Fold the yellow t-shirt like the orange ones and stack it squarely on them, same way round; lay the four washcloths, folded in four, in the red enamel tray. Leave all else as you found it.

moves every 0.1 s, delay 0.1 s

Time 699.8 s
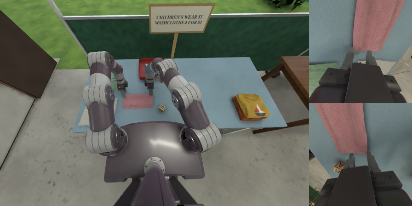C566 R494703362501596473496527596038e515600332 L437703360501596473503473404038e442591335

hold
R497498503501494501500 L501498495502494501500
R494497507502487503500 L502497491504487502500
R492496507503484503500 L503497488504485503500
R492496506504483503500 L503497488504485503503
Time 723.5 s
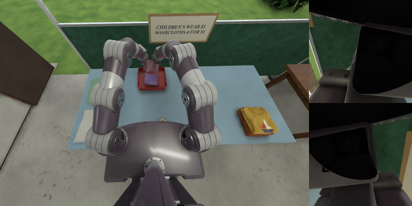C566 R503665416486581557497442582009e527578329 L479664417500581558503558419007e468575328

R499514516504500500500 L498518516504500500500
R499514516504500500500 L499517515504500500500
R499514515505500500500 L499515515504500500500
R500515513505500500500 L499515514504500500500
R500515509 L499514510504500500500
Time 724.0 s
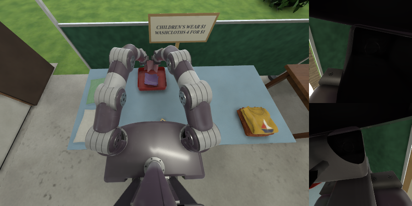C566 R502673425486577562497437577009e527589333 L478673425500577563503563423007e468585333

R500513504502500501500 L500512504
R500510496501500500500 L500509496501500500500
R500508488499500500500 L500509488499500500500
R500508483497500500500 L501508484498500500500
R501509481497500500500 L501509482497500500500
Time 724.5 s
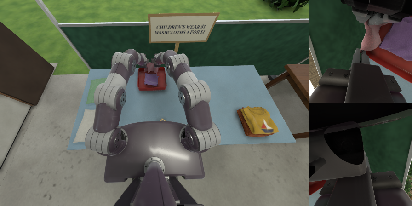C566 R502679424486576563498436577009e526594334 L478679424500576564502564424008e468592333

R501510479497500500500 L501509480497500500500
R500509479497500500500 L501509478497500500500
R500510478497500500500 L501510477497500500500
R501511478497500499500 L500511478497500500500
R501513479497500499500 L500513480497500500500
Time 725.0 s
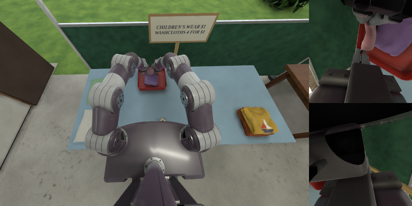C566 R503684414486580559498440580009e526592330 L479684413500580560502560420007e468591329

R500514480497500500500 L501514481497500500500
R500515481497500500500 L501514481497500500500
R500515482497499500500 L500515482497500500500
R500515483497499500500 L500515483497500500500
R500516484497500500500 L501517483497500500500
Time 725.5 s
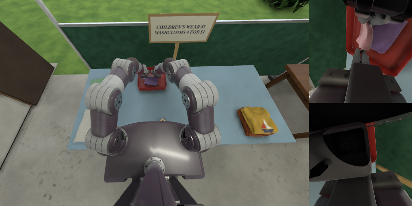C566 R503692404486583554497445583009e526595326 L479691404500583556503556417007e469593326

R501516484497500500500 L501516484497500500500
R501516485497500500500 L500516485497500500500
R500515486497500500500 L500516486497500500500
R500515487497500500500 L501515488497500500500
R501513489498500500500 L501513489
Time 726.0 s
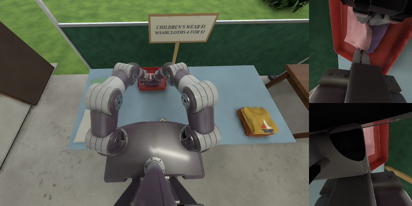C566 R503700396486586550497450586009e526598325 L479700396500586551502551414007e469597324

R501512489498500500500 L500512489498500500500
R500511490498500500500 L500511490498500500500
R500509492498500500500 L500509492498500499500
R500506495 L500506495
hold
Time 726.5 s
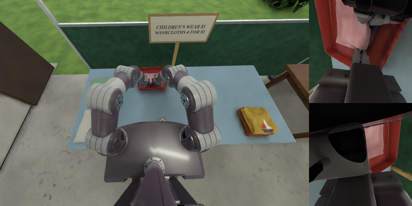C566 R503706392486588546497453588009e526601324 L480706392501588548503548412007e469600323

hold
hold
R500498504500500500510 L500498504500500500507
R500497507500500500520 L500497507500500500521
R500497506 L500497506
R500495503500500500505 L500495503500500500505
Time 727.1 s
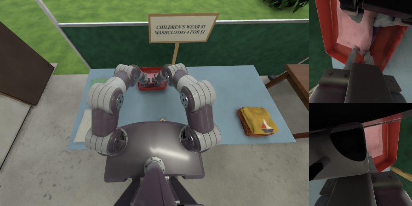C566 R503706393486588546497453588029e525600327 L480706394501588548503548412028e469600325

R501491499 L500491499
R502487496500500500504 L500486495500500500504
R503483491 L500482491
R504480487 L499480487
R502480486497500499500 L499480486497500500500
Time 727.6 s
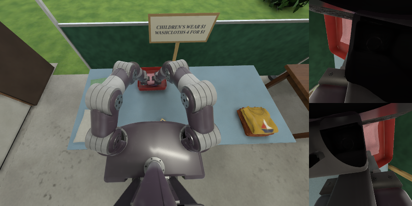C566 R504700393486588546497453588038e526595326 L479700393501588548503547412037e469594324

R500482486493501498503 L497482485493500500503
R499486488491501498500 L495486488491500500500
R500489487492501498500 L493489489491500500500
R500490487492500498500 L493491488492500499500
R498489485491500498500 L489490484491499499500
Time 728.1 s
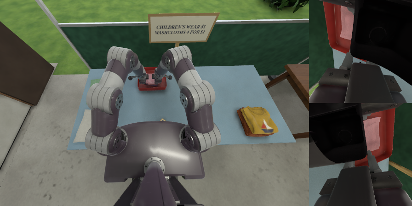C566 R505691386489592537497462593041e524580328 L478691386501592538503538408040e469579328

R496488481489501498500 L485490480489500499500
R497491484491501499500 L490492484491501499500
L496496492
R500499498
hold
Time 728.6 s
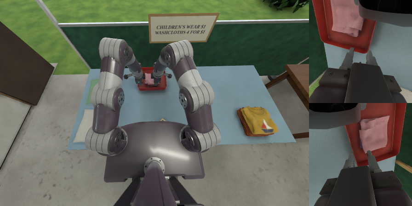C566 R504687380491597524497476597041e523575328 L473687380503597525503525403040e465572329

L500499500500500500503
R499500493498500499500 L495499493498500500500
R497500483494501498500 L486499483494500500500
R492500474493501498500 L476500475493501500500
R488502470494501499500 L469502470494501501500
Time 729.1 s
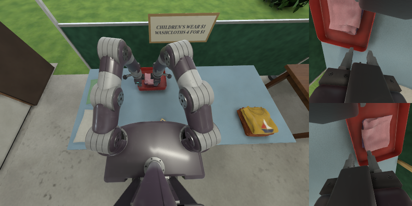C566 R503687376493598520498480598041e522574327 L470687377502598521503521402043e463571328

R484505466495501499500 L463505466495501502500
R481506464495502499500 L460506465495502502500
R479507463495502499500 L458507464495502502500
R477508463495502499500 L457508463495501502500
R478509463495501499500 L459508465495501502500
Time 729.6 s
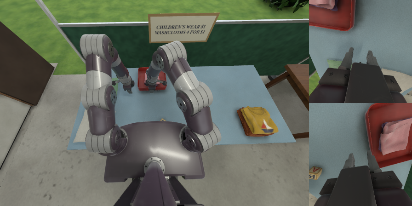C566 R494689359495599511500489599041e515572321 L451689360501599511500511401043e451568326

R479508465495501499500 L462509467495502502500
R480508467496501500500 L466509469496502501500
R481509468497501500500e480503491 L468509471e484502497
R481510469498501499500e479504490 L470509472498501500500
R481511470498501499500 L471511473498501500500
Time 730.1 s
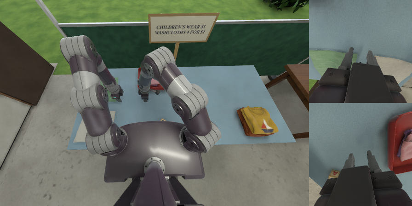C566 R483693341498600504503496600041e504573315 L432693343499600505498505400043e437568324

R480512471 L472512474498501500500
R481512471498501500500e488505493 L474513475e473511489
R480513472 L475513475499501499500
R480513472499501499500 L476512477498501499500
R485509480499501500500 L483509484
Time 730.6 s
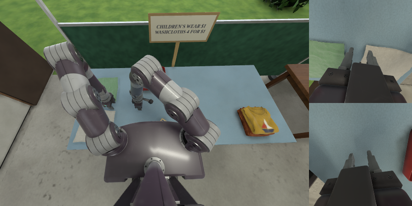C566 R473699326499600501504499600041e494577308 L417699329500600501496501400043e422572321

R494505490 L492504494500501500500
L499500500
L501499501
R501500500500500500500
R500500500 Le504501495
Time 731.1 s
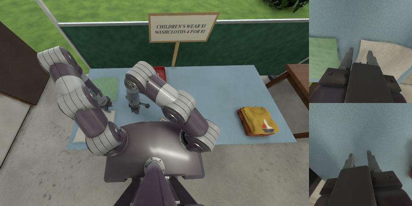C566 R469701321500600500505500600041e490579305 L413701325500600500494500400043e417575319

hold
hold
B499501500
B496507500
B491517500
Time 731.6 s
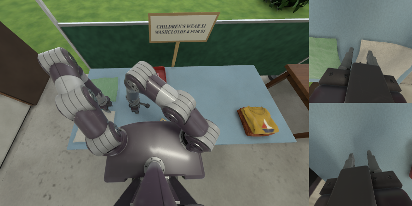C566 R469701321500600500505500600041e490579305 L413701325500600500495500400043e417575318

B485529500
B480540500
B475548500
B472553499
B471556499
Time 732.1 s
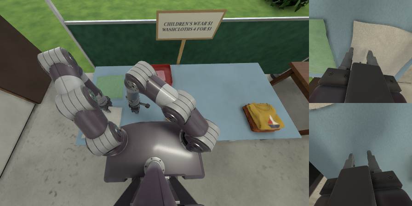C566 R469701321500600500505500600041e490579305 L413701325500600500495500400043e417575318

B471557500
B472555500
B474550500
B478543500
B482534500
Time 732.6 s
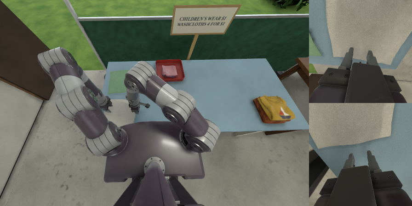C565 R469701321500600500505500600041e491579306 L413701325500600500495500400043e418575318

B488523500
B494512500
hold
hold
hold
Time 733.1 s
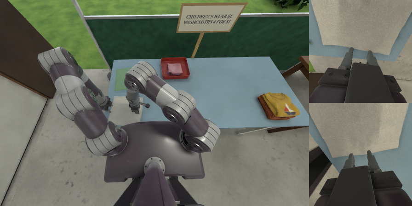C565 R470701321500600500505500600041e491579306 L413701325500600500494500400043e418575318

hold
R502509499 L500508499
R505517499 L501516500
R506519499500501500500 L501519500
R504517499 L501517500500501500500
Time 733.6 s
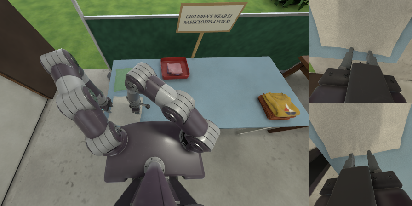C566 R470705321500600500505500600041e489582307 L413705325500600500495500400043e417578319

R503515499 L501514499
R502512499 L501511500
R501510499 L501510500
R500509500 L500509500
R501508500 L500507499
